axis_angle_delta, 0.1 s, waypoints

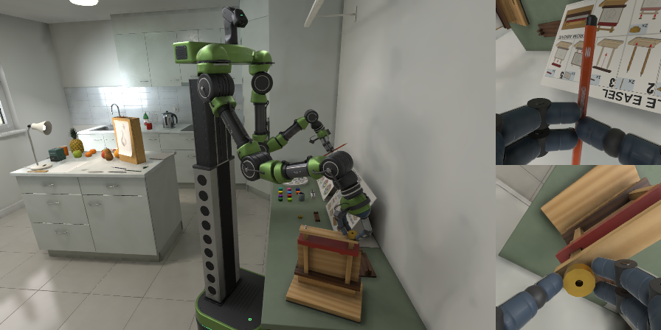R 685 -373 1126, -2 22 -98, -91 40 11, 25, tips 0 -22 145, 12 20 147, -12 20 147. L 468 300 1193, 58 -43 -69, 10 88 -47, 0, tips 0 7 128, 12 -7 130, -12 -7 130. Base. Camera 773 -1192 1618, -47 83 -32, 88 48 -3

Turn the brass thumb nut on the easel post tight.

right position: 0.0 0.0 0.0; rotation: 0.01 0.23 -0.97 4.4; gripper: 1.8; thumb: 0.0 0.4 0.0; index: 0.0 -0.3 0.0; middle: 0.0 -0.4 0.0
left position: 0.0 0.0 0.0; rotation: 0.86 -0.51 -0.03 0.4; thumb: 0.0 -0.8 -0.2; index: 0.0 1.8 -1.8; middle: 0.0 1.8 -1.8
base: 0.0 0.0 0.0
